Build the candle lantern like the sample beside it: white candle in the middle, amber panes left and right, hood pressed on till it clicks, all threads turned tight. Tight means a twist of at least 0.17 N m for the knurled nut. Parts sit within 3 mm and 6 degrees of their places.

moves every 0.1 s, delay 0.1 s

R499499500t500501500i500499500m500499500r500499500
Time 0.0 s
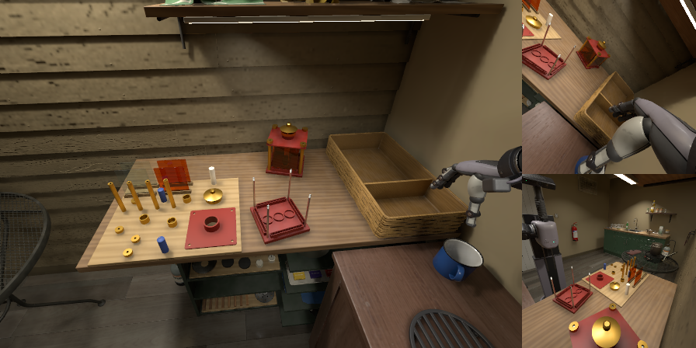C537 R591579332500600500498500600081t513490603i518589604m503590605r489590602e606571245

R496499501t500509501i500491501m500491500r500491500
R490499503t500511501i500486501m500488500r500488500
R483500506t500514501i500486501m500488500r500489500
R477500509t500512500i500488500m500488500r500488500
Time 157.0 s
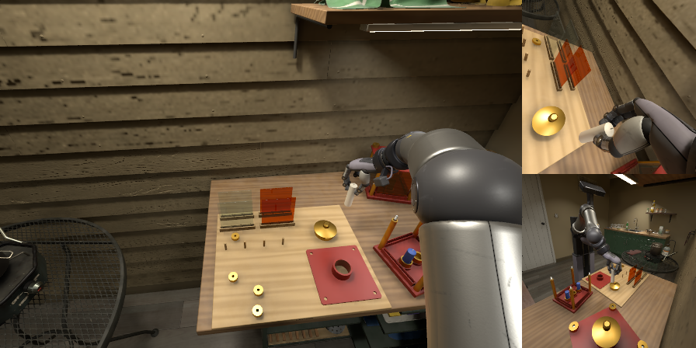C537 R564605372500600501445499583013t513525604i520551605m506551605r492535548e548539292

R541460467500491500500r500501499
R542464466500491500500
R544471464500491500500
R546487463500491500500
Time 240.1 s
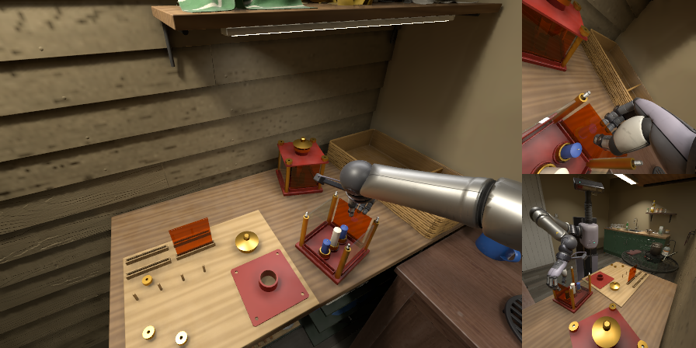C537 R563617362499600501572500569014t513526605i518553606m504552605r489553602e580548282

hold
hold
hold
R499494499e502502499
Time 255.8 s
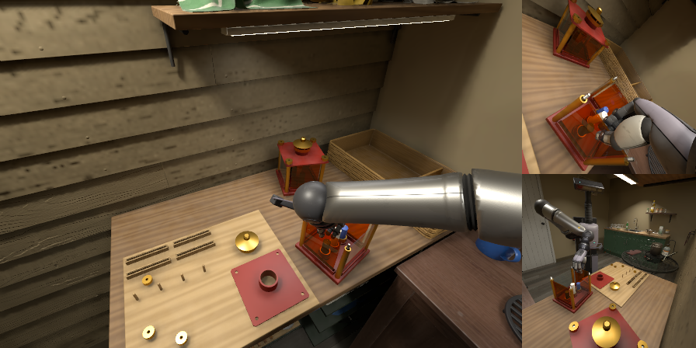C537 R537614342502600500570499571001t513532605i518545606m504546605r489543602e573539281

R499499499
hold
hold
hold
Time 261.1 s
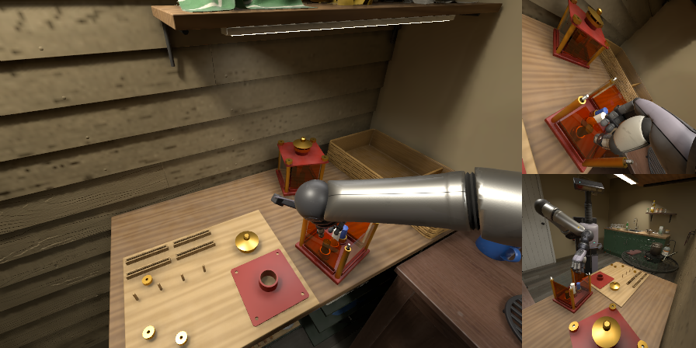C537 R537611342502600500570499572013t513527605i518553605m504552605r489553602e573537280

R499482499
R499486499
R499490500
R499494500
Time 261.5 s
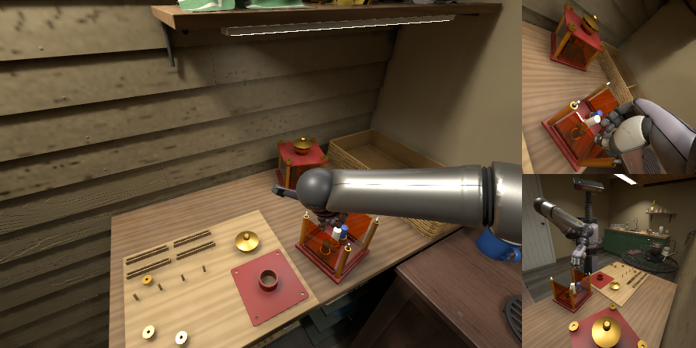C537 R537606342502600500570499572013t513527605i518553605m504552605r489553602e574536278

hold
hold
R499499499
hold
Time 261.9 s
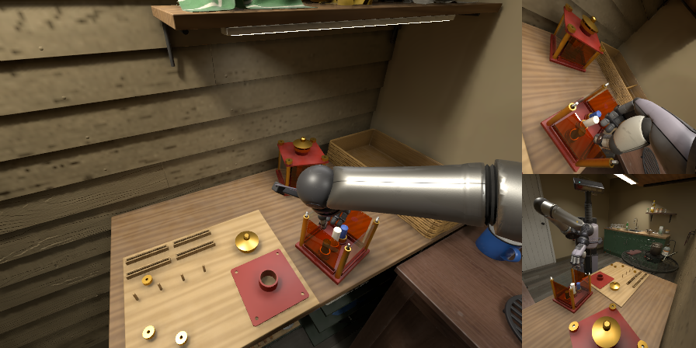C537 R537605342502600500570499572013t513527605i518553605m504552605r489553602e574536278

hold
hold
hold
hold
Rt499498500i500503501m500501501
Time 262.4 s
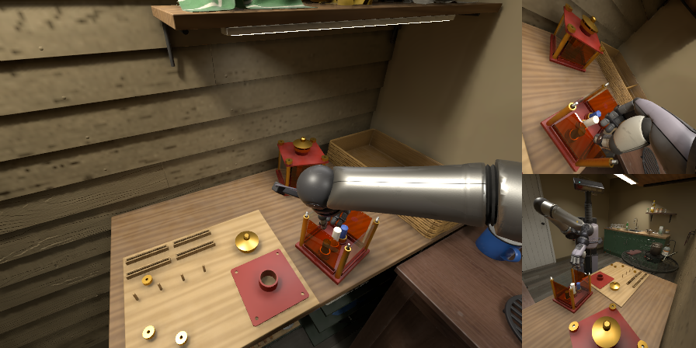C537 R537605342502600500570499572013t513527605i518553605m504552605r489553602e574536278

Rt499489501i500513503m500509502r501494496
Rt499476501i501526502m500521503r502482483
Rt500468499i502530499m501531501r502480467
Rt501473497i502523496m502529498r502488460
Rr501499474
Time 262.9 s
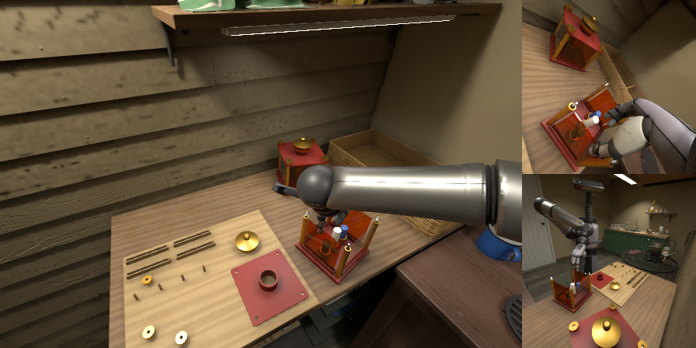C537 R537605342502600500570499572056t512506606i519577608m504571608r491536585e574536278

Rr500501488
Rt500497499r500500496
Rr500500497
hold
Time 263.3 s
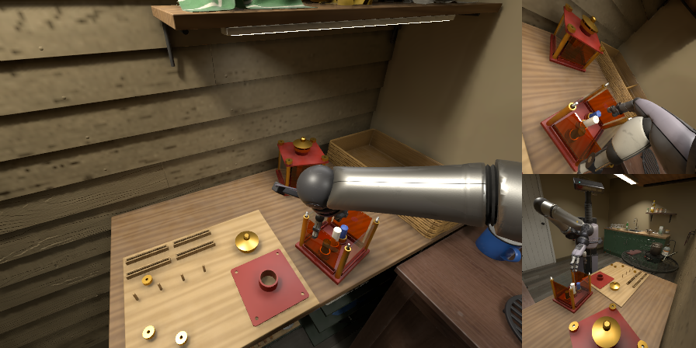C537 R537605342502600500570499572081t513490603i520586605m505590605r492533558e574536278

hold
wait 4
R493499497t500510501i500494500m500492500
R485500493i500490500m500488500
R470503487m500488500
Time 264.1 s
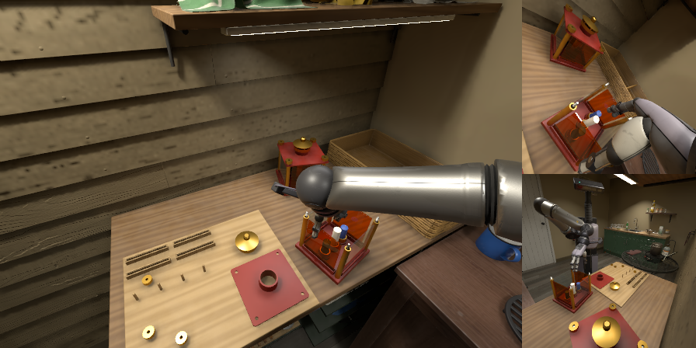C537 R536605342502600500570499572072t513497604i520580606m505583605r492534556e573536278

R458509481500500501500t500506500i500497499m500495500e476495513
R449519477t500505501e468498519
R447529476t500503500i500499500m500499500e463503523
R449540477500500501500e458508526
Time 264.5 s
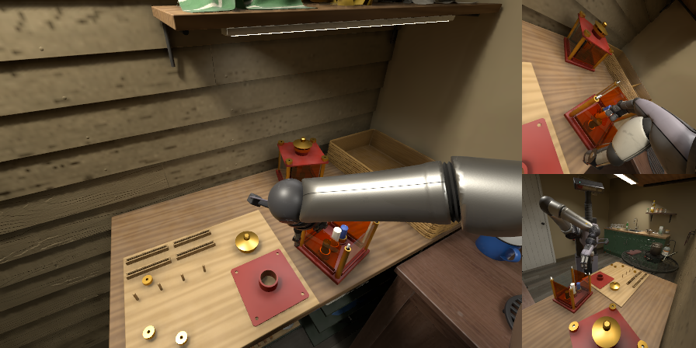C537 R523609336501600500570499572062t513502605i520577605m505578605r492534556e566534282

R453547479e456514528
R459549481m500499500e458519527
R465547483500500501500e461521524
R476537488e472519517
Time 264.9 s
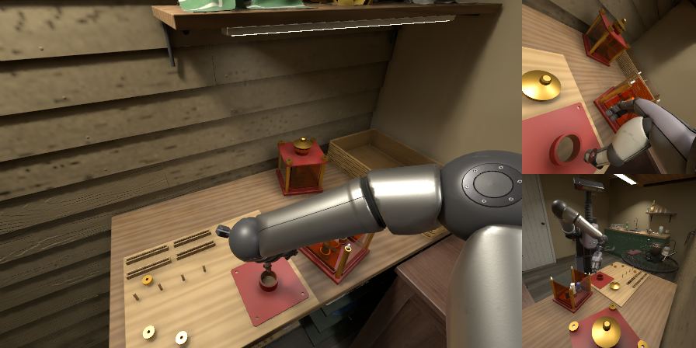C537 R508625330501600500570500571061t513503604i520576605m505576605r492534556e552538291

R486527493
R495515497
R498508499
hold
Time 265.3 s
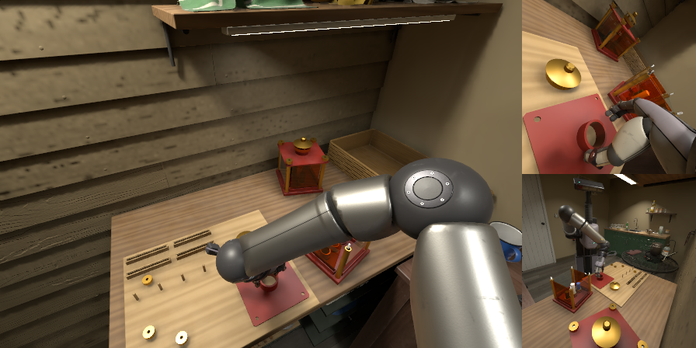C537 R503634327500600500570500571060t513503604i520576605m505576605r492534556e544543296

hold
hold
R500505499
R501511499
R501516498
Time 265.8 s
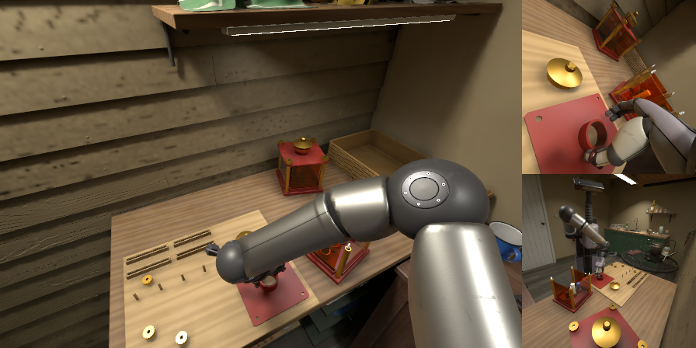C537 R503635327500600500570500571060t513503604i520576605m505576605r492534556e543545297

R501517499t500506500i500495500m500496500
R500512499m500495500
R499507499501500500500t500506500i500495500m500495500
R499503499t500505500i500495500m500495500
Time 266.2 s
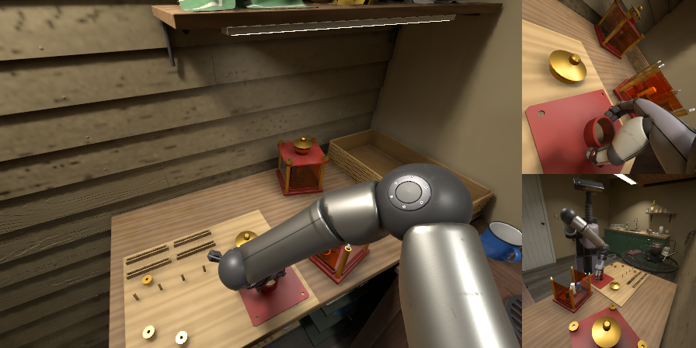C537 R503640327500600500570500571053t513507604i520572605m505573605r492534556e542547298

R499502499t499505500i500495500m500495500
Rt499505500i500495500m500495500
R500500500t500499500i500499500m500495500
Rt500503500i500498500m500499500
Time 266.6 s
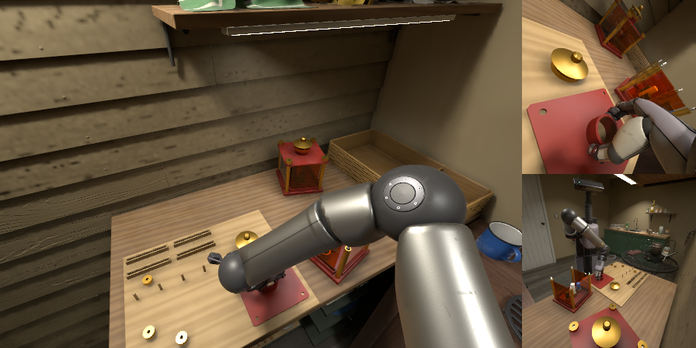C537 R503641327500600500570500571044t513511604i520568605m505568605r492534556e541547298

Rt501510499i500496500m500497499r500500498
Rt501517498i499493499m500494498
Ri499493499r500500497
R500496500t501517497i499491499m500492498
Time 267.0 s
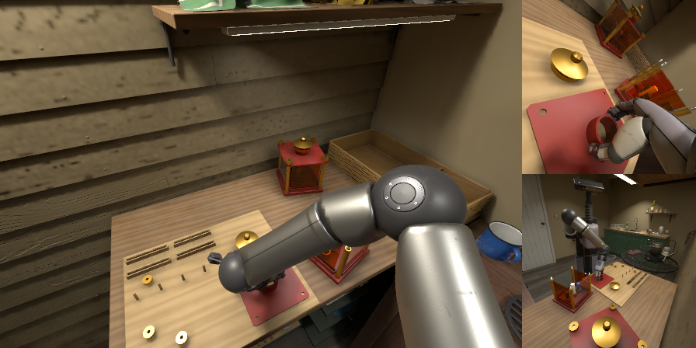C537 R503641327500600500570500571042t513512604i520566605m505567605r492534554e542547298

R500490500r500500498
R501477500r500500498e511488493
R504461501500499500500r500500498e518480487
R509446504e526473481
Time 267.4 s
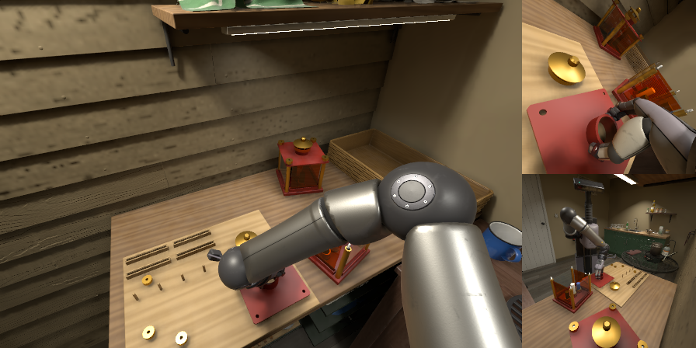C537 R504635327500600500570500572042t513513604i520566605m505567605r492534551e544544296

R514437507500498500500r500500498e531470475
R518433509500497500500e534471472
R521432511e535475470
R527437514500496500500m500492499r500501498e537482471
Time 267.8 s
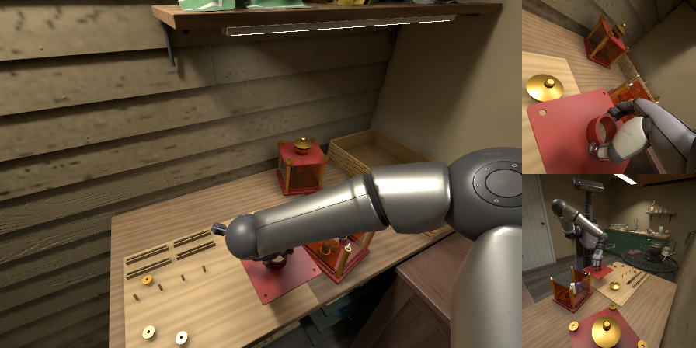C537 R509614330500600500568500573041t513513604i520566605m505567605r492534549e555534287

R535445519500495500500e540490473
R545460524500493500500e543500476
R554475529500493499500e544509480
R559489532500492499500t500516497r500501499
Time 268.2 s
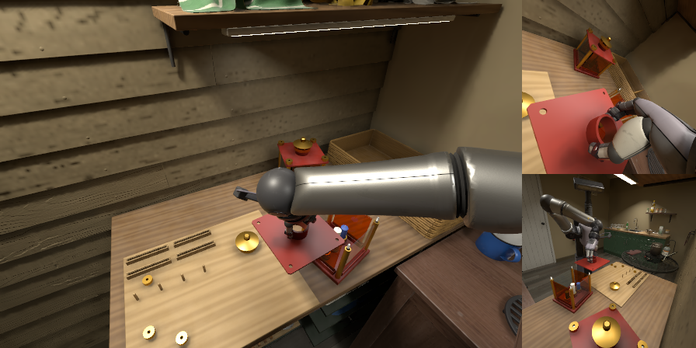C537 R521600337499600500564500577042t513513604i520566605m505567605r492535548e566532280

R561496533500492499500
R558501532500492500500
R553505528501492500500
R541508522501494500500
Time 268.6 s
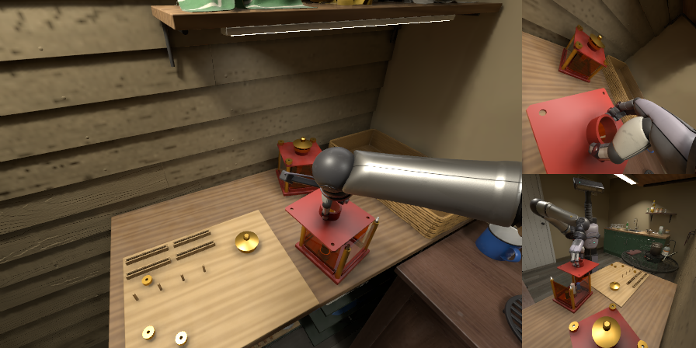C537 R543599349499600500555501583042t513513604i520566605m505567606r492536547e581539274

R525511513
R511510506
R502507501e503507502
hold
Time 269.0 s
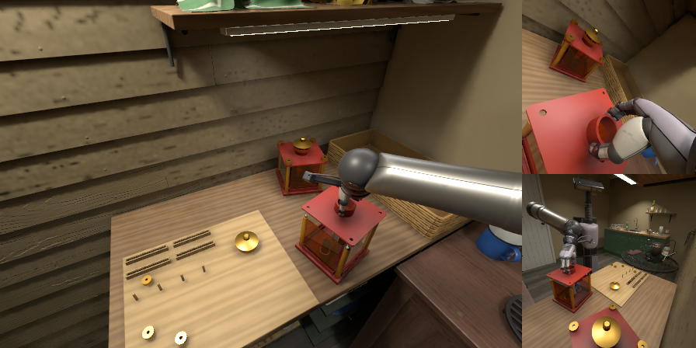C537 R550602352499600500552500585041t512513604i520566605m505567606r492536547e584542273

R499502499
hold
hold
hold
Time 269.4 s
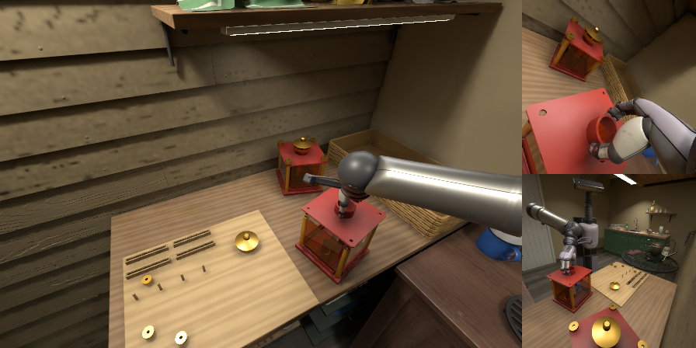C537 R550604352500600500553500585042t512513604i520566605m505567606r492536547e584543273

hold
R499499498
R498500497500500499500
R498501497
R498502497
R498503498t502516498
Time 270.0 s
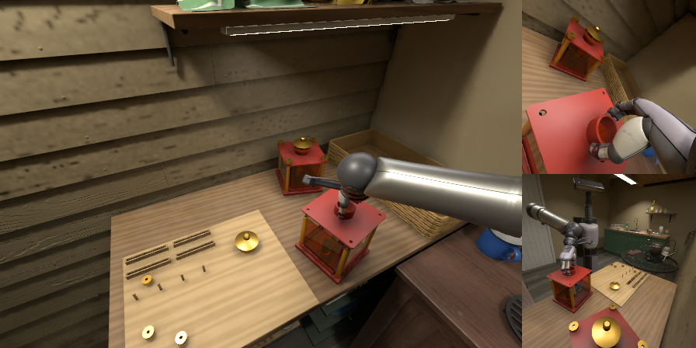C537 R550604352500600500553500585042t512513604i520566605m505567606r492536547e584543274

R499504499
R499504499
R499505499
R499505499
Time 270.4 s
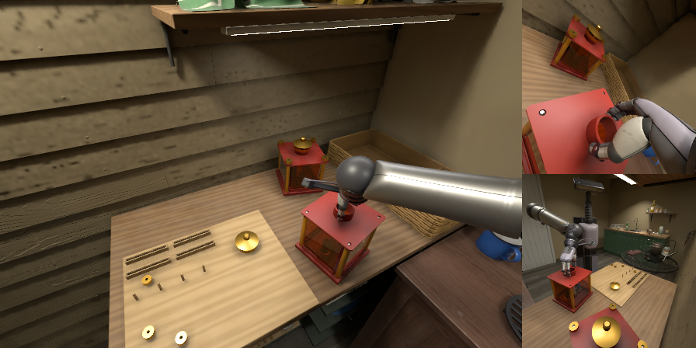C537 R550606352500600500553500585042t513512605i520566605m506567606r492536547e584543274

R499506499
R499505499
R499505499
R499504499
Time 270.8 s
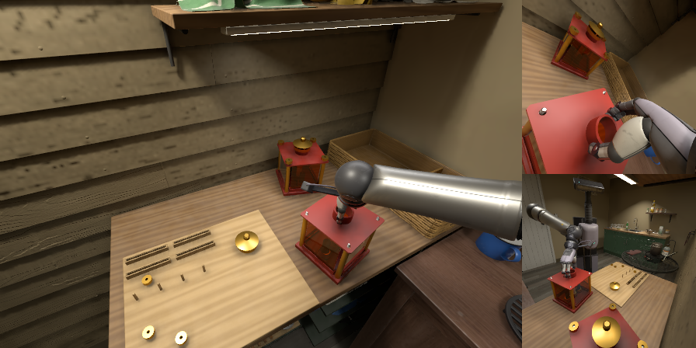C537 R550608352500600500553500585042t513513605i520566605m506567606r492536547e584544275

hold
hold
hold
R499498499
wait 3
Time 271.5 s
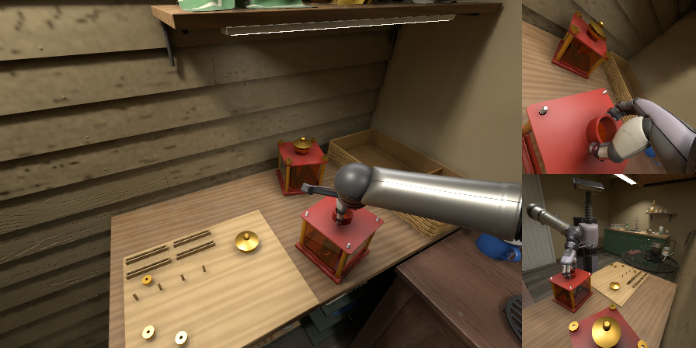C537 R550609352500600500553500585042t513513605i520566605m506567606r492536547e584544275

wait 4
R499500499t501512498i499494499m500494498
R499501499t500503500i500498500m500498500
Rt500499500i500501500m500501500
R499500499t500498500i500502500m500502500
Rt500497500i500503500m500503500
Rt500495500i500504500m500504500
Rt500494500i500506500m500505500r500499504
Ri500504500r500498505
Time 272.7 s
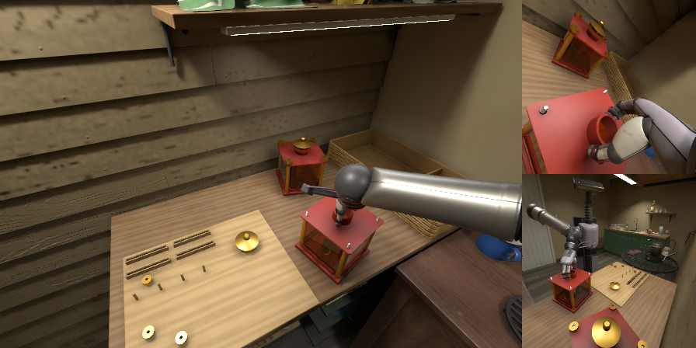C537 R550609352500600500553500585051t513508605i520571605m506571606r492536547e584544275

Rr500498506
Rr500499505
R499495499
R499489499
